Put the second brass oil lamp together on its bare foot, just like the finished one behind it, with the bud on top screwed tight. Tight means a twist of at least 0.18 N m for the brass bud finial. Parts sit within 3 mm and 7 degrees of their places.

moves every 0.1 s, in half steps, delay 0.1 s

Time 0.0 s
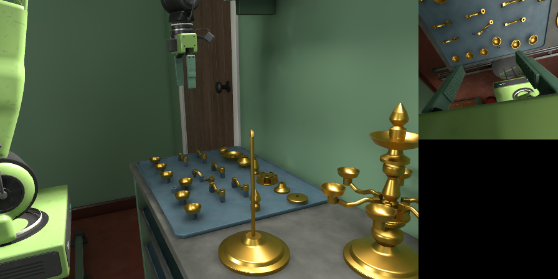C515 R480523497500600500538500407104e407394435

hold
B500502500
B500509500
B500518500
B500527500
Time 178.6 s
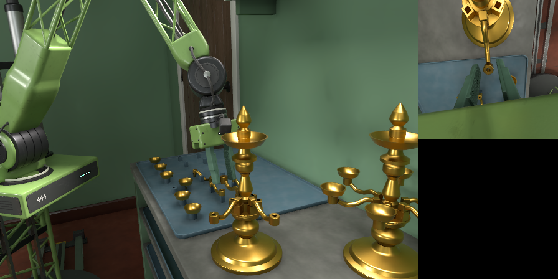C515 R505575424513597477414499449032e432421463

R496464516500492500497
R496474526500474502500
R498486535500454502500
R499496537500448502500
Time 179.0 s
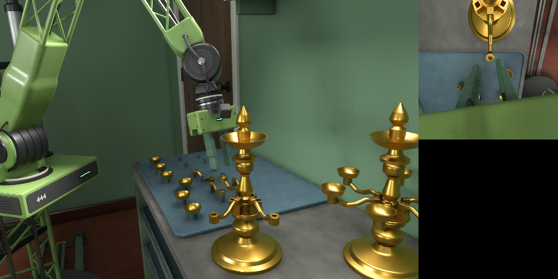C515 R504567428515597479422499437029e427417467

R498500535500450500500
R501502537502450500500
R499502537502452501500
R498506535500452502500
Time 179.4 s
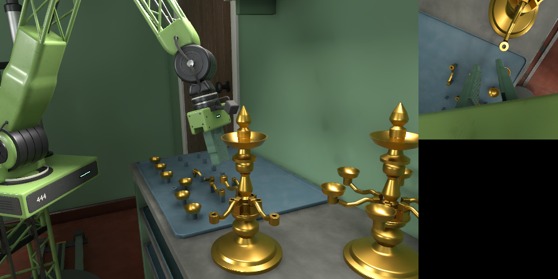C515 R504567437521597487452499413029e424415469

R498508533500452500500
R498506533500452500500
R496506536500452502500
R496510536500452502500
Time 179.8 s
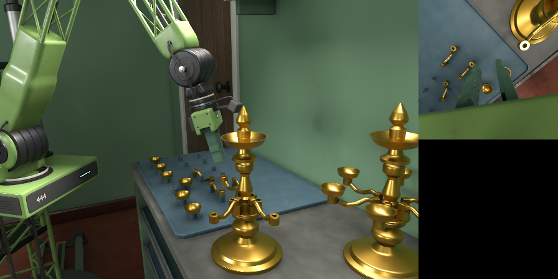C515 R504569444524597495486498401029e424414470

R496510536500452500500
R497510538500450500500
R495510540500446500500
R495512540500444502500
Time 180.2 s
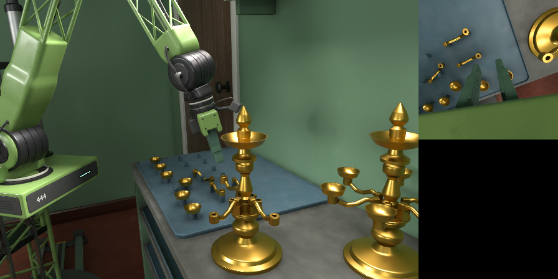C515 R503571452524597504523498403029e425415471

R494512543500440502500
R493516547500434500500
R492516551500428500500
R491518556498422500500
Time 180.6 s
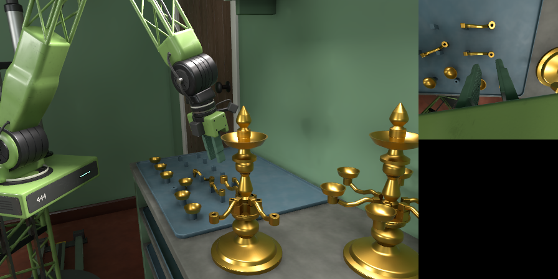C515 R501574462519597514565498424029e427416472

R490520558498418500500
R488520559500416500500
R490522558500416500500
R489524556498416500500
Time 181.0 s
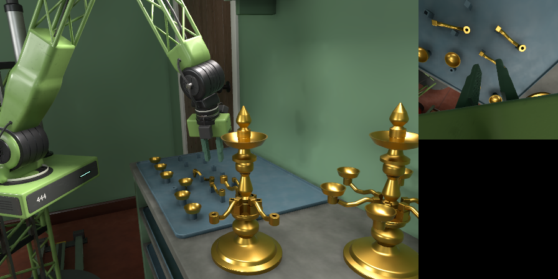C515 R499578475508597521597497477029e433419476

R489526556498414500500
R489526554500414500500
R489528554500418500500
R490532550500424500500
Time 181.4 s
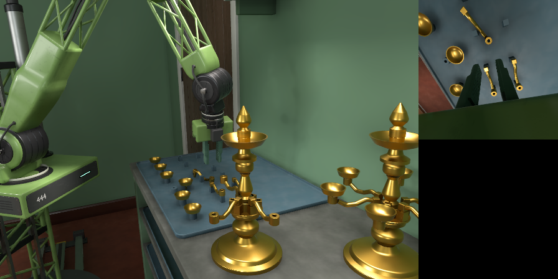C515 R497584487494598520591497540029e440423483

R490532544500430498500
R494530532500444498500
R496528526500460500500
R498526515500478500500
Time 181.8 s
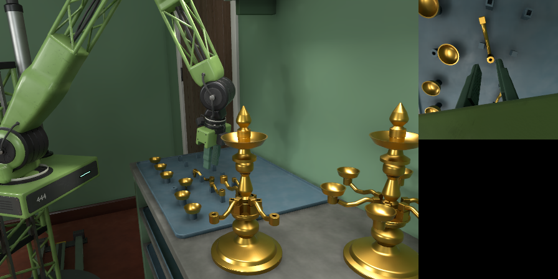C515 R495591496486598515562497578029e447427490

R498520507500490500500
R498510500
hold
hold
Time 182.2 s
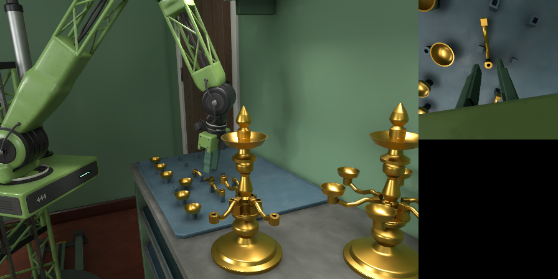C515 R495595497485598514556497583029e451430492

R500508500
R502520500
R502530500
R500534498
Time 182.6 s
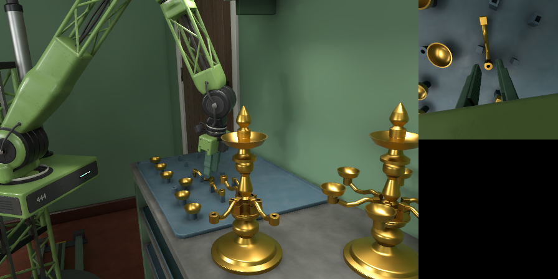C515 R495597497485598514556497583029e452431492

R500532498
R500524500
R500514500
R500510500
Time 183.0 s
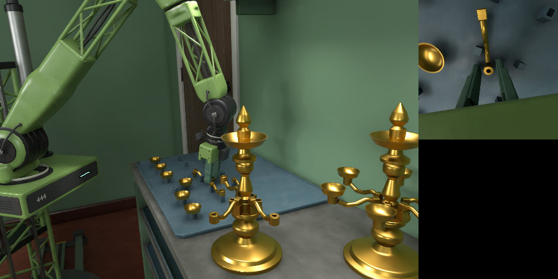C515 R495603497485598514556497583029e457436491

hold
hold
R500500500500500498478
hold
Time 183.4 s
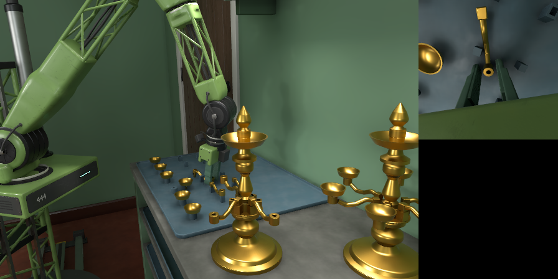C515 R495604497485598514556497583029e458436491

hold
hold
hold
hold
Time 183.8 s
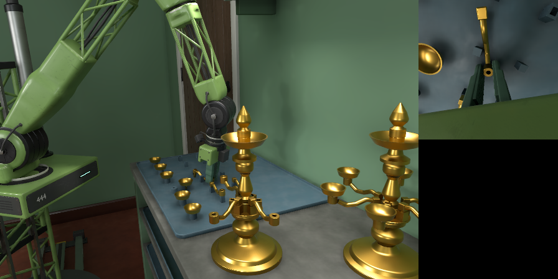C515 R495604497486598514556497583017e458436492

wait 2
R500486500
R502470500
R501452498500506500500
R504442493500514500500
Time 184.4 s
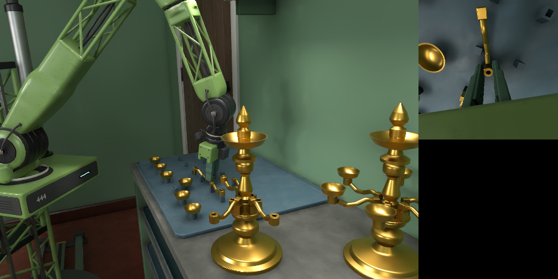C515 R495601497486598513556497583017e456434492

R512452481498536500500
R520470470498558500500
R526480463498574499500
R526480456498582499500
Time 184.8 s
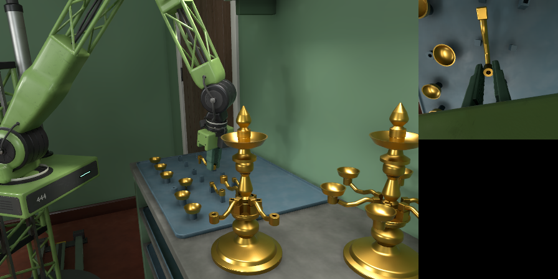C515 R497592493490598516576498565017e448428489

R528480456496584499500
R530482454496584499500
R526480456496580501500
R526484454496578501500
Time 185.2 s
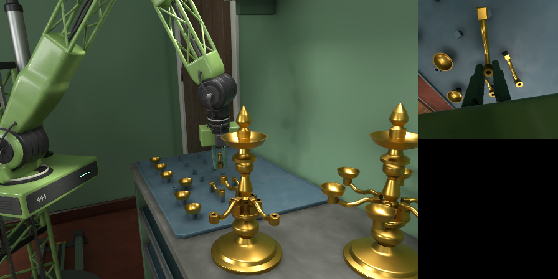C515 R503588485499599516599498515017e444426483

R525484459496574501500
R521484460496570501500
R521484460498568500500
R520484462499566502500
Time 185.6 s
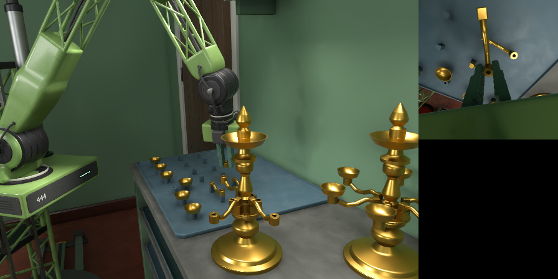C515 R509584474507599511588499452017e442424479

R520486464499566502500
R518486465497566503500
R518484463499566502500
R520484462499566502500
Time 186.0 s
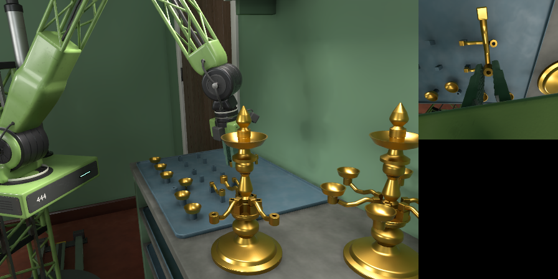C515 R513581466510599505554499416017e441424477

R519486460499566502500
R518486463499568502500
R517484461500570502500
R519484460501572504500
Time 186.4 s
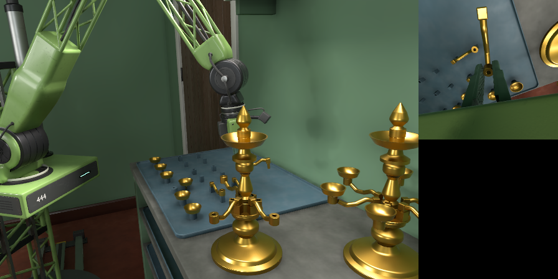C515 R517577457509600500506499400017e441424475

R519484458501574504500
R521482458501578504500
R520482456500580502500
R522484455502582501500
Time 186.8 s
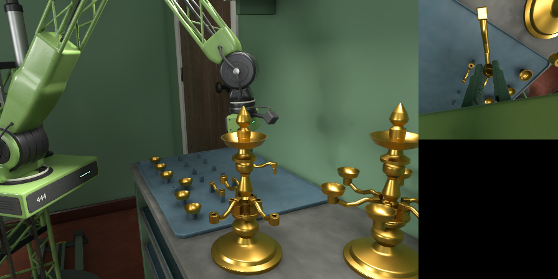C515 R521574449505600497458500409017e442426471

R522482455502584501500
R522480455502586501500
R522480457502586501500
R524480455504584501500
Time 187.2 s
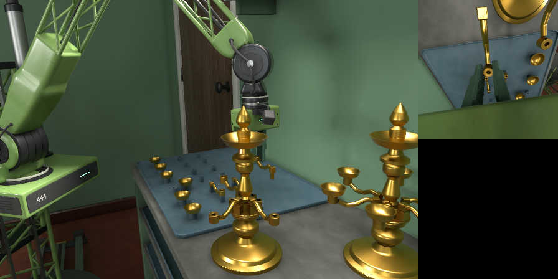C515 R526569439501600497409500460017e444428466

R524484455504584499500
R521486458502580500500
R515492459502570500500
R505508460502552500500
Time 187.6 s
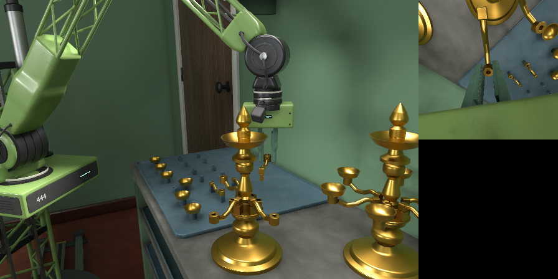C515 R531566429499600500402499522017e446431461

R495522464502532500500
R492522475500516498500
R493516487
hold
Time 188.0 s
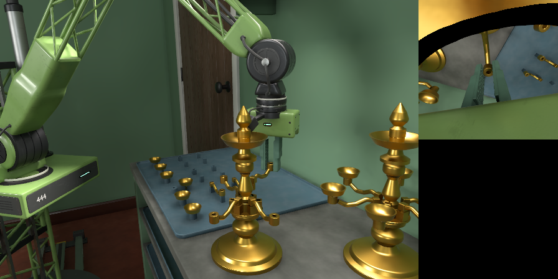C515 R530569421500600501412499548017e447434455

R500502498
hold
hold
R500506500
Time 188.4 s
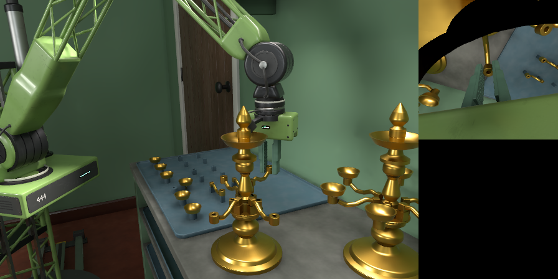C515 R530570421500600501412500548017e447434455

R500510500
R500516500
R500520500
R500522500
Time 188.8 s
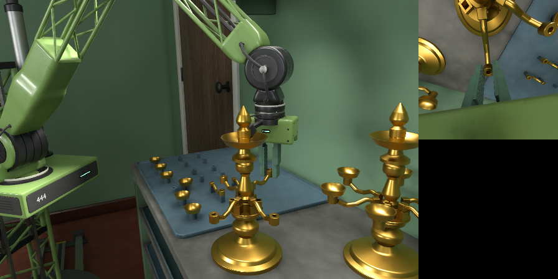C515 R530572421500600501412500548017e448435455

R500518500
hold
hold
hold
R500502502500500500515
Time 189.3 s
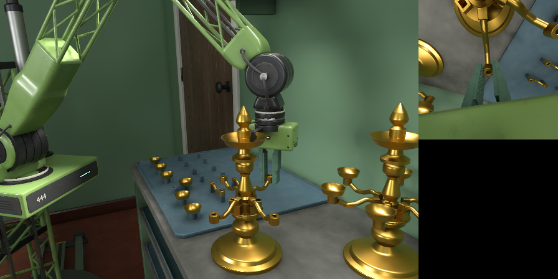C515 R530575421500600500412500548017e449436454

hold
hold
hold
R500492500
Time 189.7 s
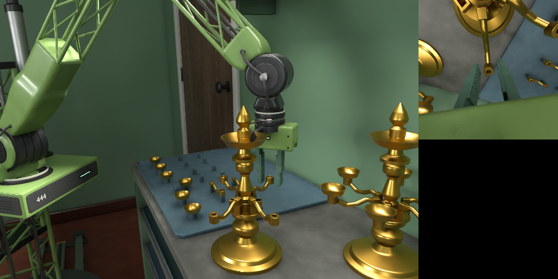C515 R530576421500600500412500548032e449436454

R500480498
R498470500500498500500
R500464500500496500500
R499466506500484500497
